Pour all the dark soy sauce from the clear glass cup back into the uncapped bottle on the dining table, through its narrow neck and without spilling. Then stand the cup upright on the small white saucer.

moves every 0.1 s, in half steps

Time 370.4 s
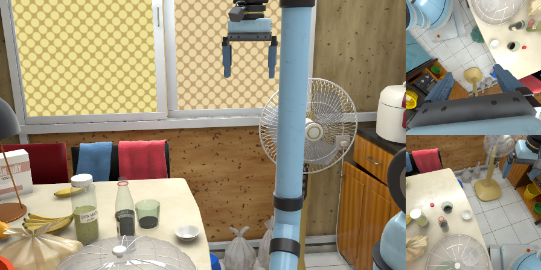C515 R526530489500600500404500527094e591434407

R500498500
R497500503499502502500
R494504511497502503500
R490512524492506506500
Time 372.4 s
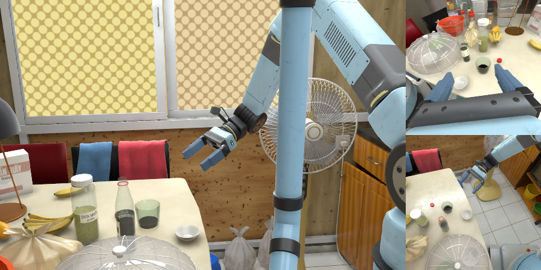C515 R490598531424547456447495585094e565482496

R439606511482514515500
R437600500487512513500
R439596492491508508500e467594542
R445582488
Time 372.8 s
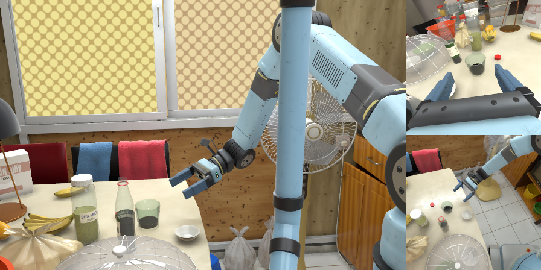C515 R476623532416535458455500589094e561505509

R453564484499502502500
R467544486
R479528488500500500500
R489512494
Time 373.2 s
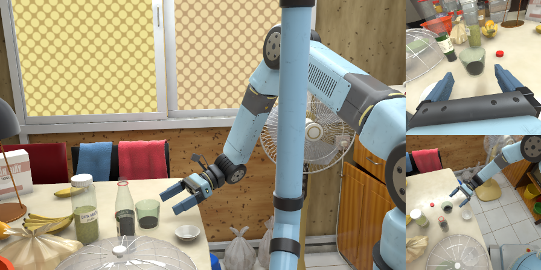C515 R470632530416534458455500589094e556515512

R497502497
hold
hold
hold
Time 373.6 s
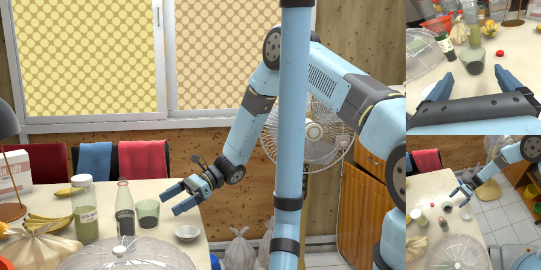C515 R470632529416534458455500589094e555516512

hold
hold
R501494498
hold
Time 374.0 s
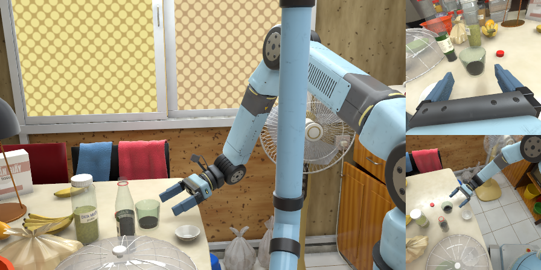C515 R470632529416534458455500589094e556515512

hold
hold
R492500497500500500491
R484506492
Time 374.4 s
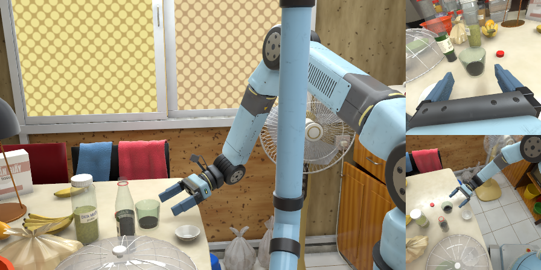C515 R469632529416534458455500589094e555515512

R469514485
R458520481
R449522476
R448522474
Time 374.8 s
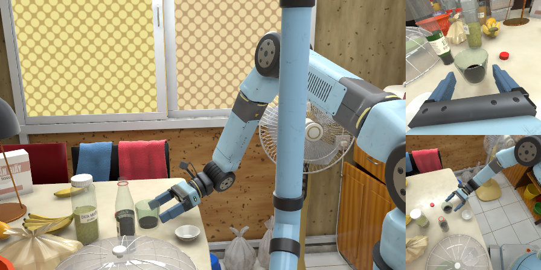C515 R461636526416534458455500589085e551520511

R453518478e467520493
R462514481
R475506487
R486504493
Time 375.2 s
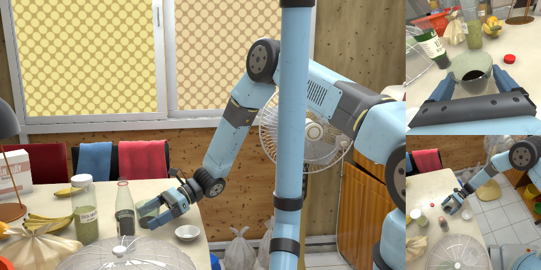C515 R453640522416534458455500589085e545523510

hold
R497498497
hold
hold
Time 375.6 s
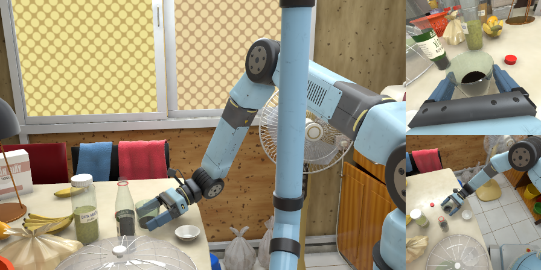C515 R452640521416534458455500589085e545524510

R500498500500500500460
R500498500500500500460
R500496500500500500460
R501496498500500500460
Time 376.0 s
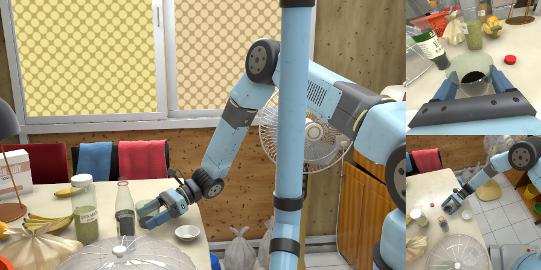C515 R452640521416534458455500589071e545524510

R501498498500500500460
R501498498500500500490
R500498500500500500490
R500498500500500500490
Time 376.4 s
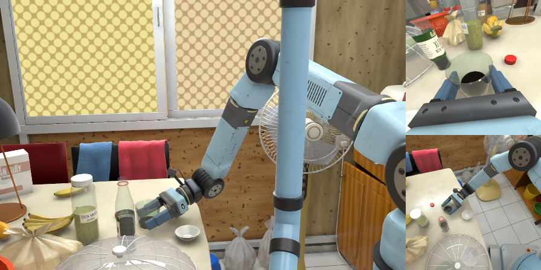C515 R452640521416534458455500589070e545524510

hold
hold
hold
R501490498
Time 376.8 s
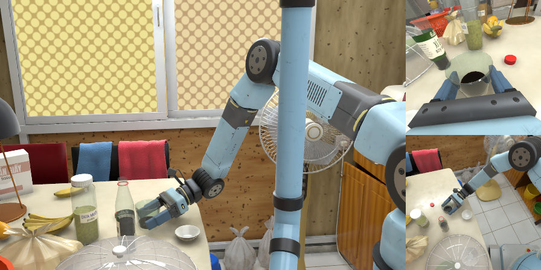C515 R452640521416534458455500589070e545524510

R501482498
R498464499
R496450499
R496430499
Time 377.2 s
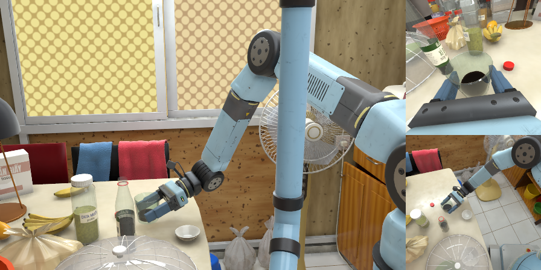C515 R452634521416534458455500590070e546519509

R494418498
R490404499502504501500e507426468
R486398497502506501500
R478396497508508503500
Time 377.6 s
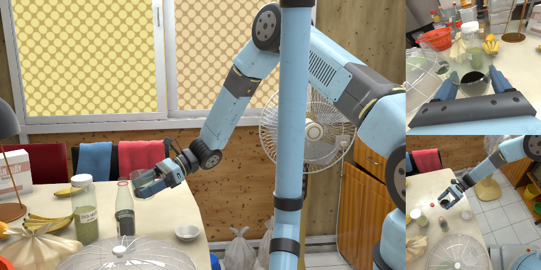C515 R450615521415534460458499591070e548503503

R474404495513512506500
R472420495522512510500
R474438495530512512500
R477456492532510513500e503462473
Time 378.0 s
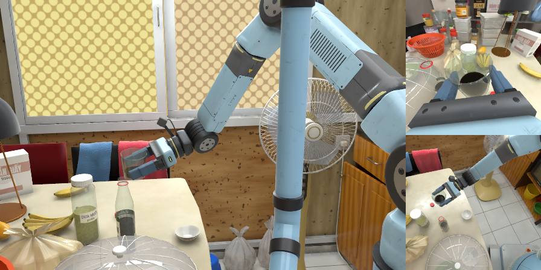C515 R444598520409534475467480592070e551490496

R480466491532510511500e500470477
R482472490533508509500e498476480
R484474490532508511500
R484480486532508511500
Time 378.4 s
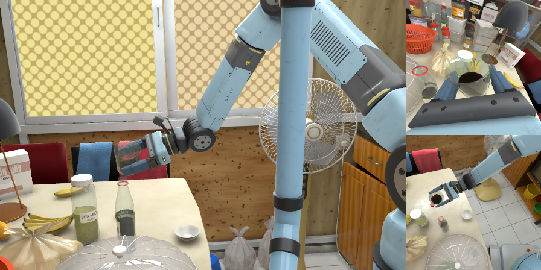C515 R440593518405531489475456586070e551484491

R486482485533506509500
R489484483529504508500
R491488482525504506500
R494490479523504506500
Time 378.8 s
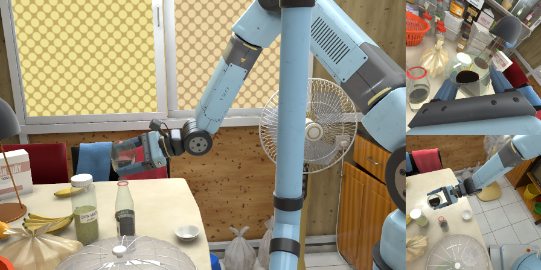C515 R438590515404527498481438576070e548482487

R497490478520502505500
R498494474514500503500
R500494475511500504500
R501496479
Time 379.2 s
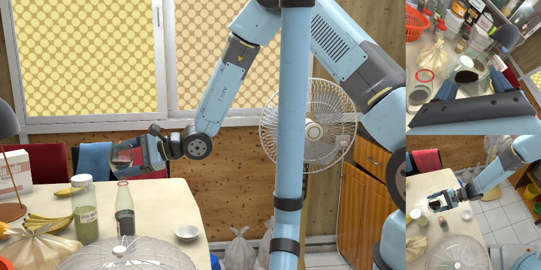C515 R437590510403524501483430569070e546480484

R503496486
R501496492
hold
hold
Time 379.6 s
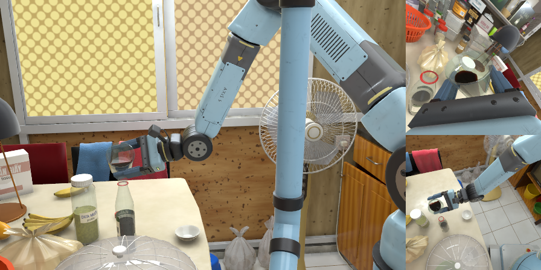C515 R437590508403524501483430569070e545479484

hold
hold
hold
hold
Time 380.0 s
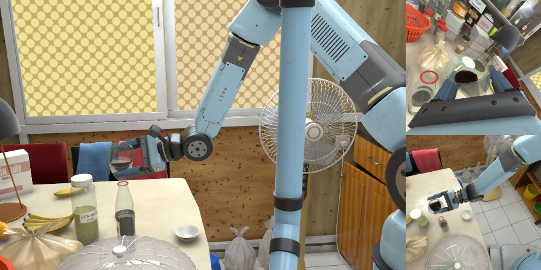C515 R437590508403524501483430569070e545479484

hold
hold
R501496498504500501500
R501496496506500502500
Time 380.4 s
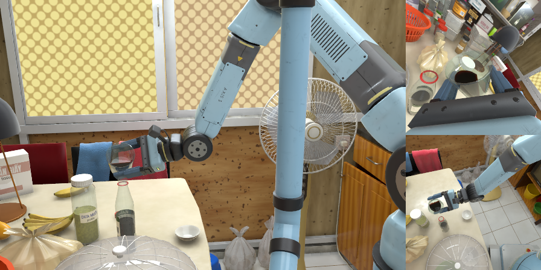C515 R437590508403524502484429568070e545479484

R501496496510500501500
R502496494514500503500
R503496492518500504500
R503496492518500504500
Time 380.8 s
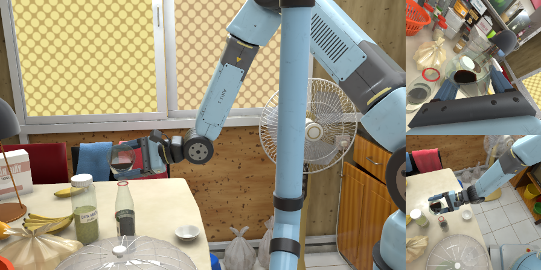C515 R438590507402521504485421560070e544479483

R501498492518500504500
R501498490517500506500
R503498492513500505500
R502498494511500504500
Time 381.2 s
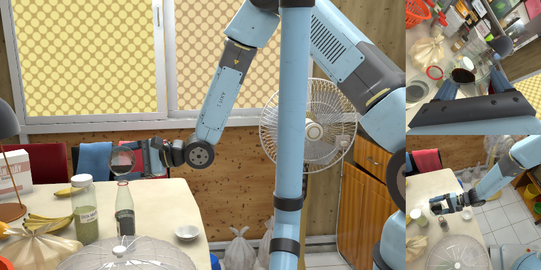C515 R438590506402518506488415551070e542480482

R499498496510500501500
R499496496508500501500
R501494498506500502500
R501494498506500502500
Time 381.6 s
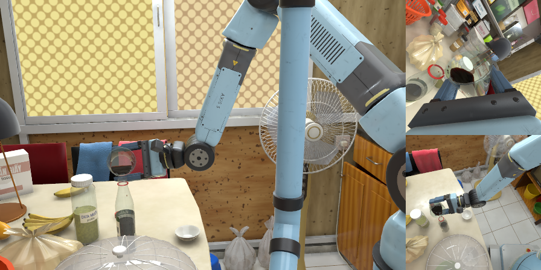C515 R438590505402516507489412546070e541480481

R501494498508500503500
R499492497508500503500
R501494498508500503500
R501492498508500503500
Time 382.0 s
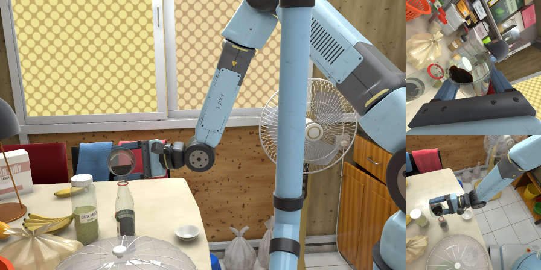C515 R438589505401514508490410542070e540480481

R501494498508500501500
R501494498508500501500
R501494498506500502500
R500494500504500501500
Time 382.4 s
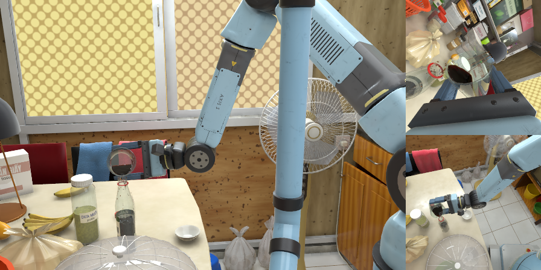C515 R439588505401513509491407537070e539480480

R501494498504500501500
hold
R499496497504500501500
hold
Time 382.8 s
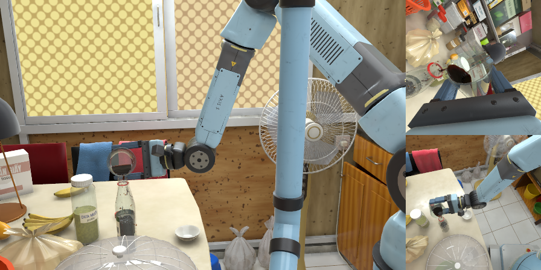C515 R439588505401512509492406534070e539480480

R501496498504500501500
R501494498504500501500
R499494497504500501500
R498494499504500501500
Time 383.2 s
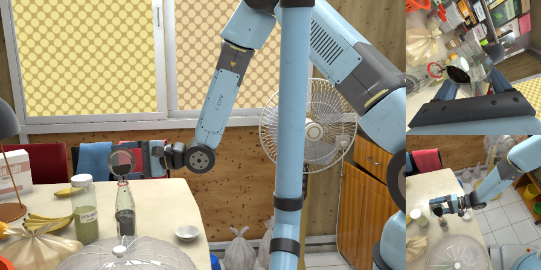C515 R438588504401511509492405532070e539480480

R500494500504500501500
R501494498504500501500
R501494498504500501500
R501496498504500501500
